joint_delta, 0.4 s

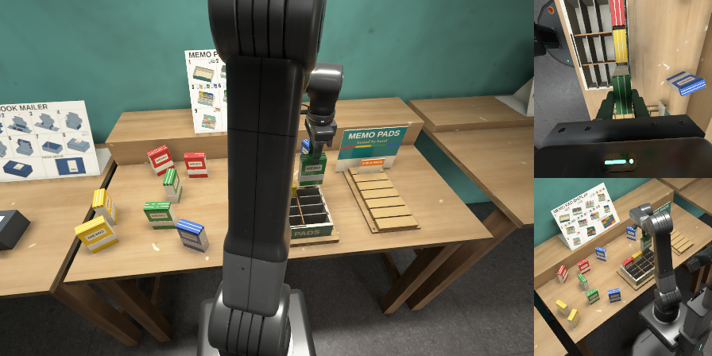R joints 19 26 88 0 66 -109, 467 -208 229, 0 0 -100, 100 0 0, 30. Torso joints 473. Base. Head -6 44. Camera -88 -10 698, 71 -8 -70, -11 -99 0

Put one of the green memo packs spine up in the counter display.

R501535531500435499494 B500500500 E500500
